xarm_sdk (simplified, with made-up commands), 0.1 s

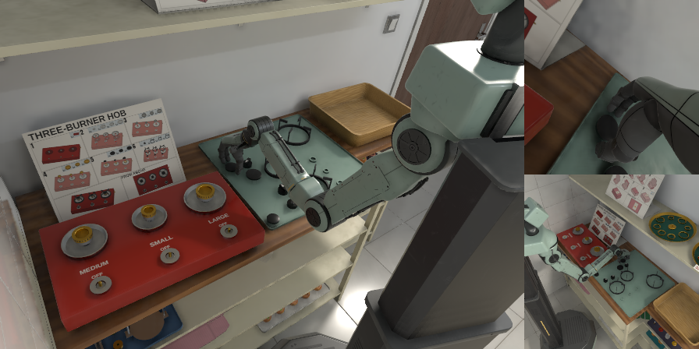R 665 263 26, 0 0 -100, 91 40 0, 63, tips 20 15 148, 31 97 150, 8 97 150, -13 48 79. Base. Camera -385 467 909, 72 -23 -65, -22 -97 9
arm.set_servo_cartesian([665.4, 262.6, 26.5, 179.8, 0.0, 113.9])
arm.set_gripper_position(462)
arm.move_thumb(20.0, 15.1, 148.4)
arm.move_index(30.7, 96.6, 149.7)
arm.move_middle(8.0, 97.1, 149.8)
arm.move_ring(-13.3, 48.2, 79.5)
base.move(0.0, 0.0, 0.0)

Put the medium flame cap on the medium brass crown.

arm.set_servo_cartesian([665.5, 262.6, 22.4, 179.7, 0.0, 113.9])
arm.set_gripper_position(464)
arm.move_thumb(20.0, 15.2, 148.4)
arm.move_index(30.7, 96.7, 149.7)
arm.move_ring(-13.3, 48.2, 79.6)
